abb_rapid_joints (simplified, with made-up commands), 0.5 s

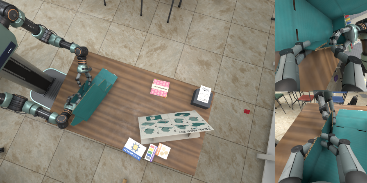R joints 26 -7 67 53 -101 -6, 504 15 54, -21 83 -51, 96 27 5, 0, tips 0 -10 145, 12 7 145, -12 5 144. L joints 2 11 99 65 -74 81, 508 108 57, 36 -79 -50, -31 -61 73, 53, tips 0 35 146, 12 -36 147, -12 -34 148. Torso joints 710. Base. Camera 1028 -60 1327, -11 22 -97, 90 43 -1
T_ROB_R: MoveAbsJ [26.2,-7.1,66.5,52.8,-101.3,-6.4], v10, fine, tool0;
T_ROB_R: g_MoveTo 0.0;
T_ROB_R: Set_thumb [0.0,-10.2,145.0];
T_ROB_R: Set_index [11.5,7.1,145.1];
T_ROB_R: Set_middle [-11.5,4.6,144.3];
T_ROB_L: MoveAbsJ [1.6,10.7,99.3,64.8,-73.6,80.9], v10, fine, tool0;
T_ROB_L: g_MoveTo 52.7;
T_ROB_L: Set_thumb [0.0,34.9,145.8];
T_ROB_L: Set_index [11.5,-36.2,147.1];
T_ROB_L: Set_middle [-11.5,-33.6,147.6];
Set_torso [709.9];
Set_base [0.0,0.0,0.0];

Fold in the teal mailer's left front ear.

T_ROB_R: MoveAbsJ [26.8,-7.6,63.9,51.9,-101.3,-7.6], v30, fine, tool0;
T_ROB_R: Set_thumb [0.0,21.0,125.1];
T_ROB_R: Set_index [11.5,-14.7,133.0];
T_ROB_R: Set_middle [-11.5,-17.5,132.9];
T_ROB_L: MoveAbsJ [2.4,26.3,97.9,80.4,-71.2,72.7], v200, fine, tool0;
T_ROB_L: g_MoveTo 49.5;
T_ROB_L: Set_thumb [0.0,34.6,145.4];
T_ROB_L: Set_index [11.5,-32.4,146.2];
T_ROB_L: Set_middle [-11.5,-33.1,146.6];
